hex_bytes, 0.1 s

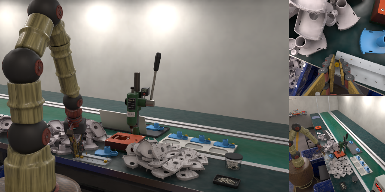R -291 565 1449, 1 95 32, 100 0 -3, 11. Base. Camera 596, 1 20 98, 100 -3 0

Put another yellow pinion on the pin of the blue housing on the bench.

83681477D7F67FC81BFFF800800800
